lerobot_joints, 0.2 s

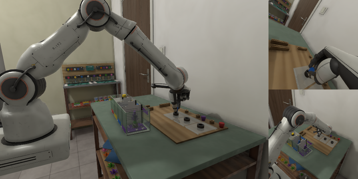R joints 7 41 91 68 48 -128, 777 83 67, 21 21 -96, 67 68 29, 11, tips 22 50 176, 35 82 178, 8 84 178, -14 61 79, -31 59 72. Torso joints 515. Base. Camera 229 -618 353, 37 91 -19, 92 -38 -4
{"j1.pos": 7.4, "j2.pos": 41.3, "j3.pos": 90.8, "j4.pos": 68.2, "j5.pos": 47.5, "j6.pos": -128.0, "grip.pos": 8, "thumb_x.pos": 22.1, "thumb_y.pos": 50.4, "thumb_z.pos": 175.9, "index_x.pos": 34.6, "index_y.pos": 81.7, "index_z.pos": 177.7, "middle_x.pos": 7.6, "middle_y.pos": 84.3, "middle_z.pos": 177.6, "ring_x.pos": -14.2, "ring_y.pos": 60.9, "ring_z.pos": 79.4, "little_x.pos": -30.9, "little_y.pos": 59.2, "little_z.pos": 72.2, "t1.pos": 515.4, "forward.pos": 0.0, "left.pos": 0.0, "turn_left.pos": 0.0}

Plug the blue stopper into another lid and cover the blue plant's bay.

{"j1.pos": 7.4, "j2.pos": 41.7, "j3.pos": 91.1, "j4.pos": 69.0, "j5.pos": 47.4, "j6.pos": -128.8, "grip.pos": 0, "thumb_x.pos": 23.3, "thumb_y.pos": 79.6, "thumb_z.pos": 164.8, "index_x.pos": 30.9, "index_y.pos": 66.6, "index_z.pos": 171.8, "middle_x.pos": 7.6, "middle_y.pos": 67.5, "middle_z.pos": 169.6, "ring_x.pos": -14.6, "ring_y.pos": 61.1, "ring_z.pos": 79.2, "little_x.pos": -30.2, "little_y.pos": 58.9, "little_z.pos": 72.8, "t1.pos": 515.4, "forward.pos": 0.0, "left.pos": 0.0, "turn_left.pos": 0.0}
